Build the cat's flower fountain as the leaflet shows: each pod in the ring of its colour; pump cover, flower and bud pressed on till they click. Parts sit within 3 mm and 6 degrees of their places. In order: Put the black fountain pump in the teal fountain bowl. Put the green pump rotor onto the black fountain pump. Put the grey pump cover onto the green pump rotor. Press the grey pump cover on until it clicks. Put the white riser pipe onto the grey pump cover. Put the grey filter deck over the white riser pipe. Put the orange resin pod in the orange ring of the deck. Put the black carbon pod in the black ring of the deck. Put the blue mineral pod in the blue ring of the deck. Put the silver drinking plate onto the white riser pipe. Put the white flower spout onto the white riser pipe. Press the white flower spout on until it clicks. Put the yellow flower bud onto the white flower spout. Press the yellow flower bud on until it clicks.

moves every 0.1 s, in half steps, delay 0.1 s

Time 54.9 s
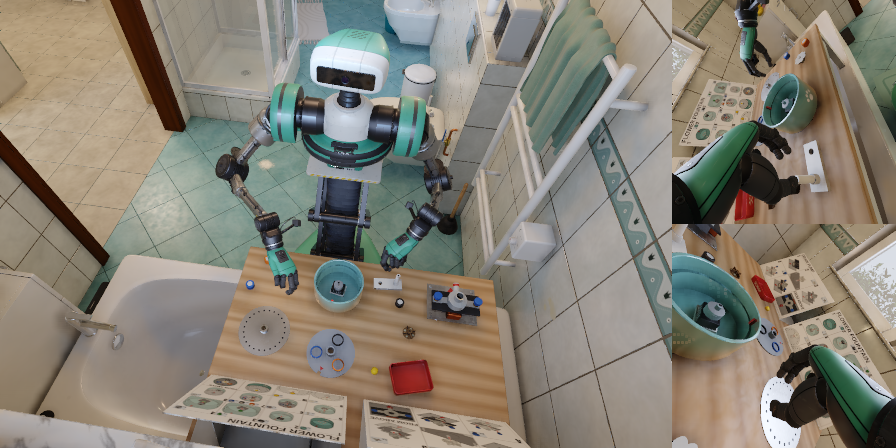C554 R466781389491594467561479423032t515523625i524571626m506571626r490541566l479540559e410754493 L559779410508596472595501531032t515477624i524430625m506430625r490460566l479461559e606765499

L508508500
hold
hold
L500504494506500502500
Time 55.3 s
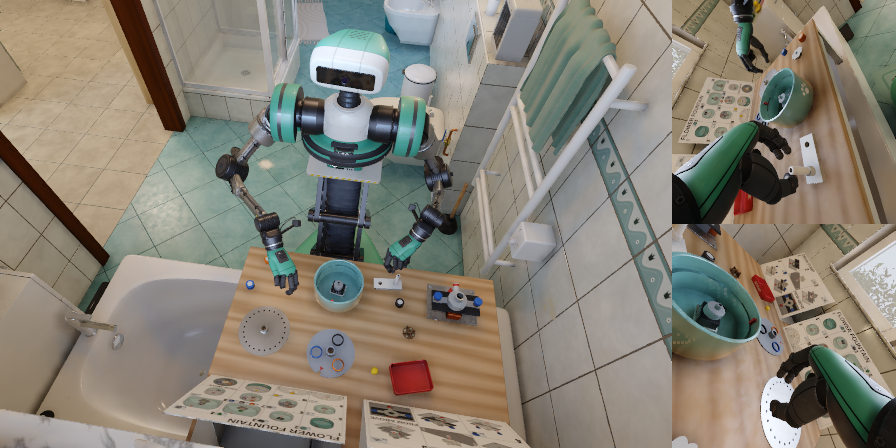C554 R466781389491594467561479423032t515523625i524571626m506571626r490541566l479540559e410754493 L560780409509596472595500531032t515477624i524430625m506430625r490460566l479461559e606765500

L502508486512500504500
L501512482516502506500
L501518482516502506500
L502524486510500504500
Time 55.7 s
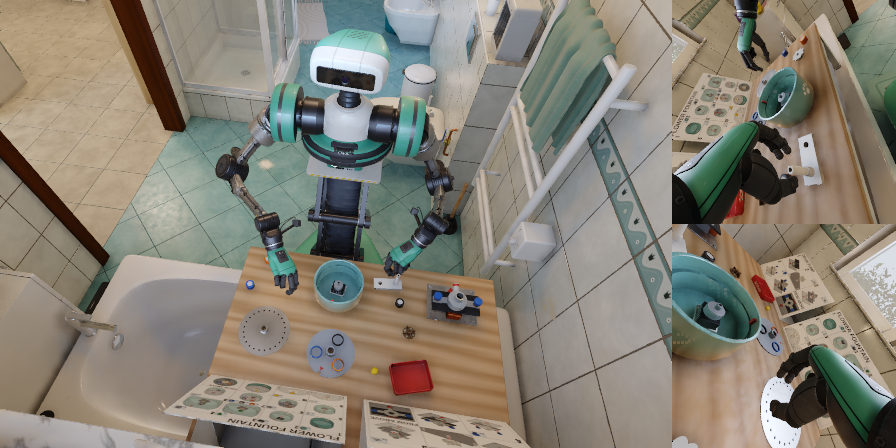C554 R466781389491594467561479423032t515523625i524571626m506571626r490541566l479540559e410754493 L560782407506598481595500531032t515477624i524430625m506430625r490460566l479461559e606765495

L502530492
L502532496
L502530496
L500518498
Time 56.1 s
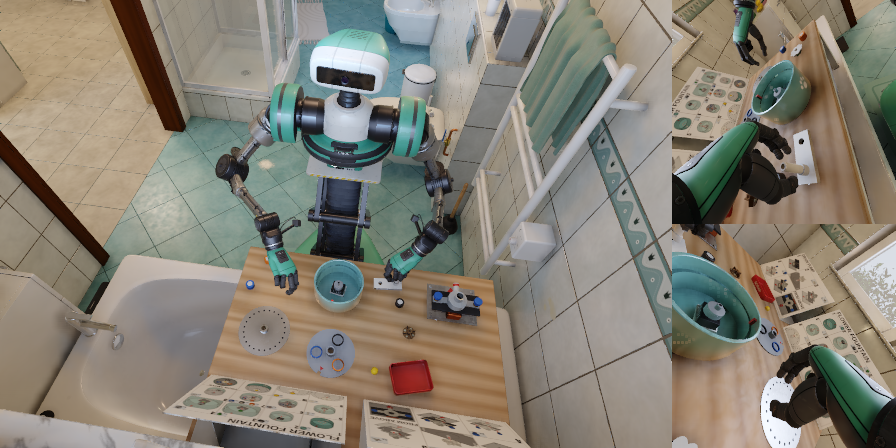C554 R466781389491594467561479423032t515523625i524571626m506571626r490541566l479540559e410754493 L560789405505599484595500531032t515477624i524430625m506430625r490460566l479461559e605766493

L500506500
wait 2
Lt500494500i500505500m500505500
hold
Li500505500m500505500
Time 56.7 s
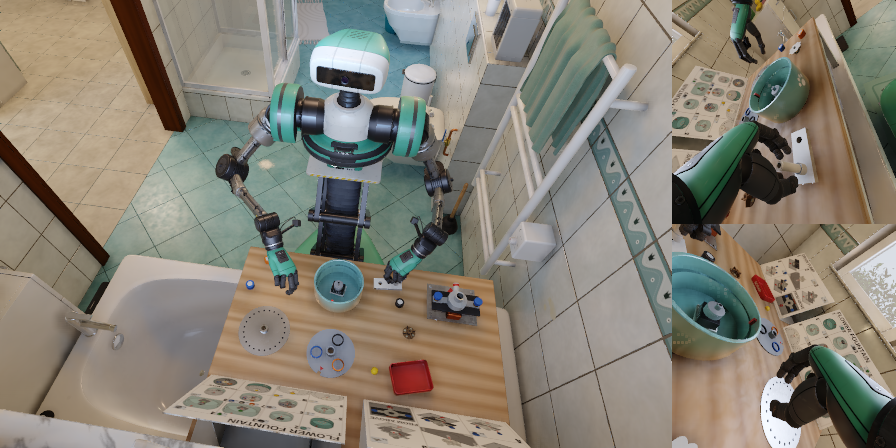C554 R466781389491594467561479423032t515523625i524571626m506571626r490541566l479540559e410754493 L560791405505599483595500531030t515476624i524431625m506431625r490460566l479461559e605766494

Lt500496500i500505500m500505500
Lt500496500i500505500m500505500
Lt500496500i500505500m500505500
Lt500496500i500505500m500505500
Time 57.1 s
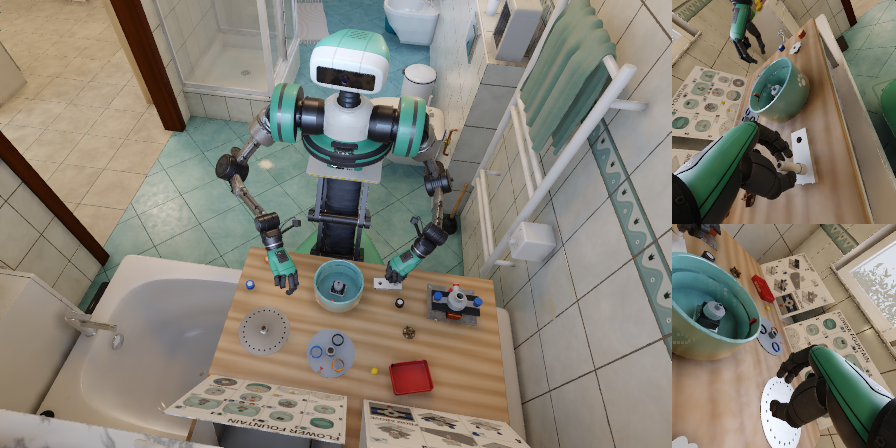C554 R466781389491594467561479423032t515523625i524571626m506571626r490541566l479540559e410754493 L560791405505599483595500531017t515469624i524438626m506438625r490460566l479461559e605766494

Lt500496500i500505500m500505500
Lt500496500i500506500m500505500
Lt499500500i500506500m500500499
Lt500498499i500502499m500501499
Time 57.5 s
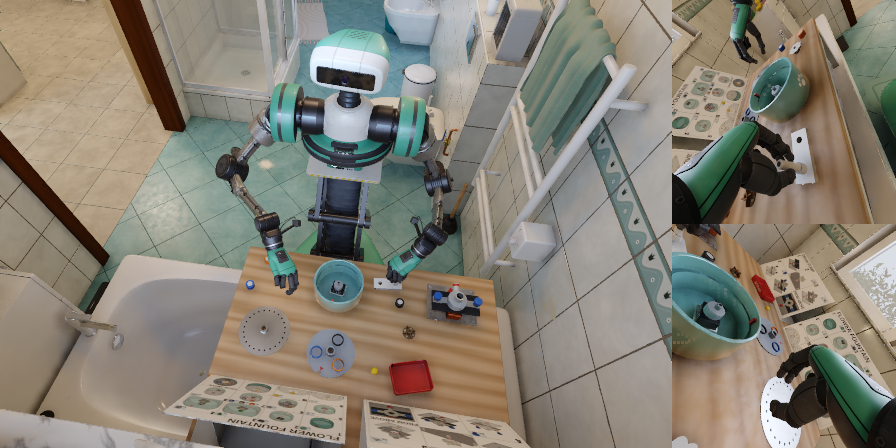C554 R466781389491594467561479423032t515523625i524571626m506571626r490541566l479540559e410754493 L560791405505599483595500531008t515466625i524444626m506443626r490460566l479461559e605766494

Lt500492498i499502499m500503499r500500499
Lt501489497i499501499m500505499r500500497l501500497
Lt501492498m500504499
L500486500i499503499m500505498r500500497
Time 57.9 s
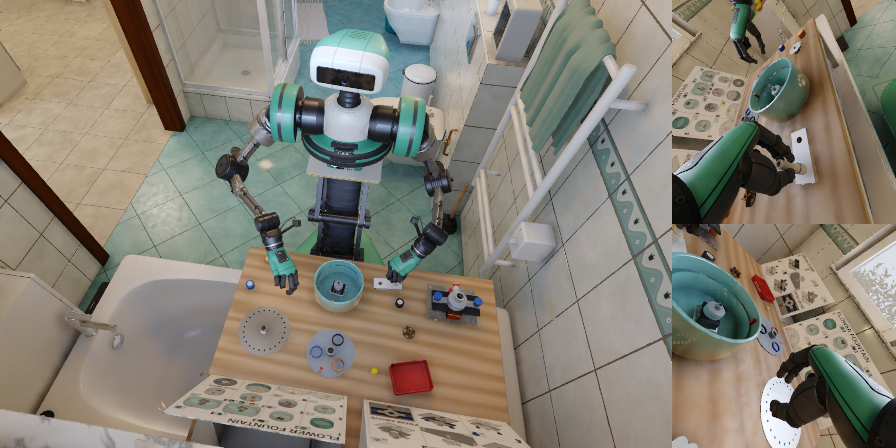C554 R466781389491594467561479423032t515523625i524571626m506571626r490541566l479540559e410754493 L560791405505599483595500531006t515465624i524445626m506443626r490460565l479461559e605766494

L498464500t500494498r500500497l500500498
L480442497r500500497l500500498e495502470
L450432493t500493498r500500497l500499498e483504450
L424434490r500499498l500499498e474504437
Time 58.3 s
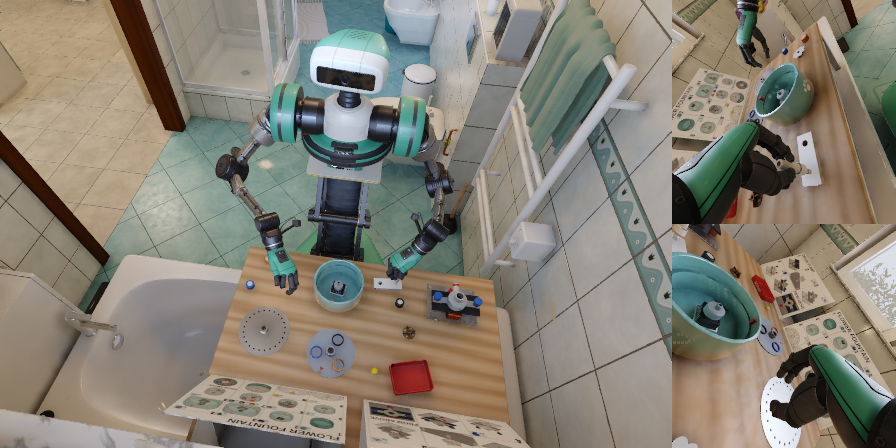C554 R466781389491594467561479423032t515523625i524571626m506571626r490541566l479540559e410754493 L557782404505598483595500531006t516465624i524445626m507443626r490460561l479461555e604766487

L410444489e466504431
L402458489r499499499l500499499e456506433
L398466489t500492498r499499498l500499499e446504438
L396476489l500499499e440502444
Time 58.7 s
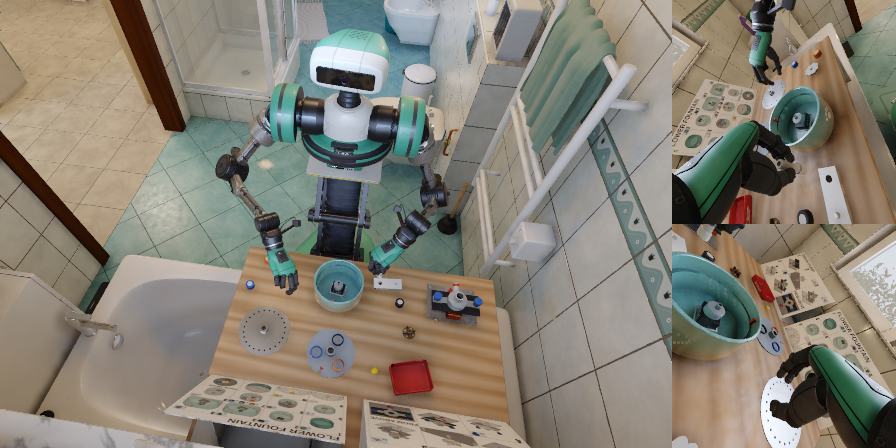C554 R466781389491594467561479423032t515523625i524571626m506571626r490541566l479540559e410754493 L540772402506598484595500531006t516465624i524445626m507443626r490459559l479460553e598767476

L394488489t500491497i499504498m499505497r500499498l500499499e437502450
L402502489l500499499e441502464
L414518491r500499499l500500499e449502479
L438530494m500505498r500499499
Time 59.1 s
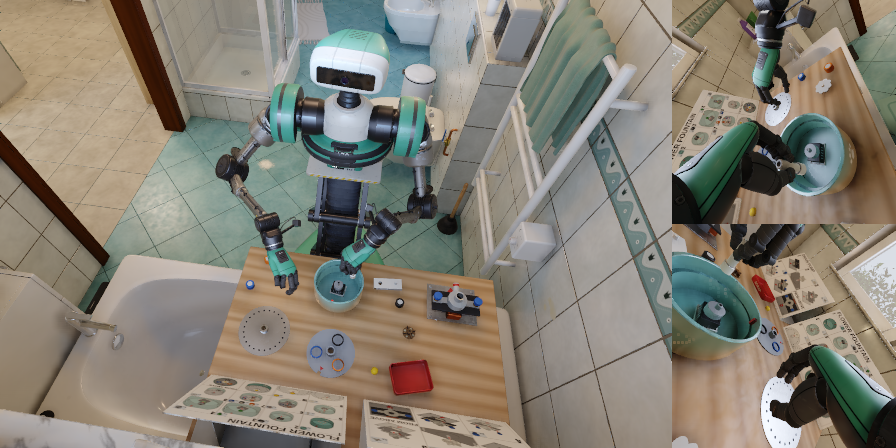C554 R466781389491594467561479423032t515523625i524571626m506571626r490541566l479540559e410754493 L518769399506598484595499531006t516465624i523445625m506443625r490458557l478458552e584767464

L468540497
L490536500
L498518502
hold
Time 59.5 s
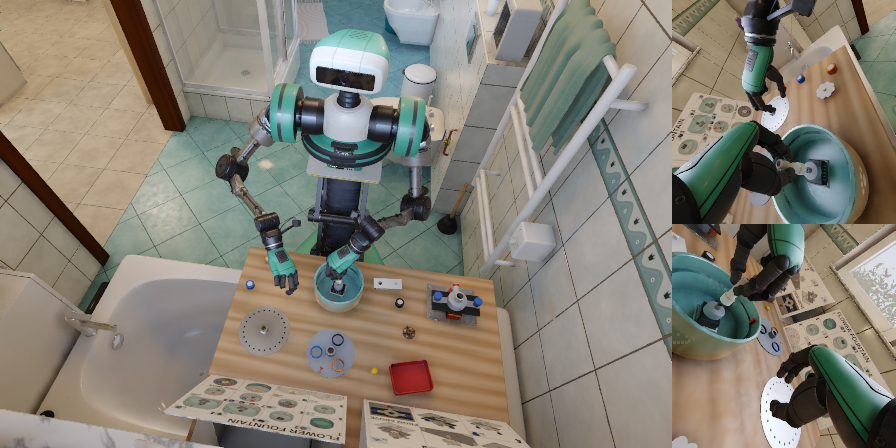C554 R466781389491594467561479423032t515523625i524571626m506571626r490541566l479540559e410754493 L509776398506599484595500531006t516465624i523445625m506443625r490457556l478458551e580768465

hold
L500502498506500498500
L500504496510500496500
L500506496508500498500
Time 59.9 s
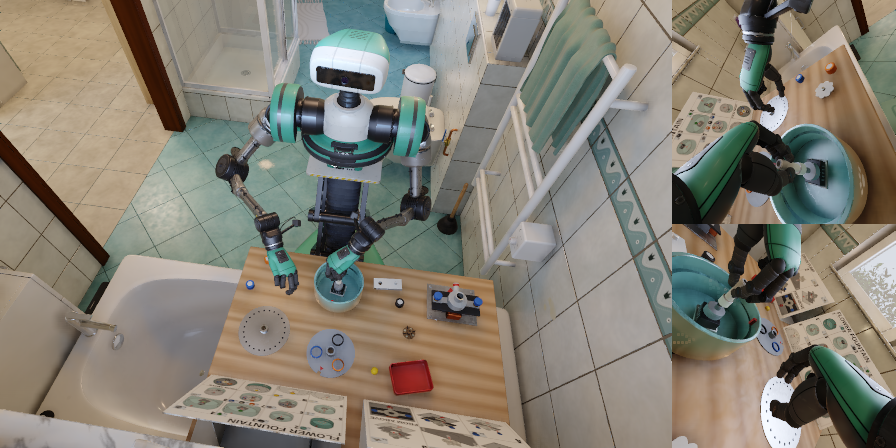C554 R466781389491594467561479423032t515523625i524571626m506571626r490541566l479540559e410754493 L509777398506599486595498531006t516465624i523445625m506443625r490457556l478458551e579767463

L500508498504500498500
L500510500
L500510502
hold
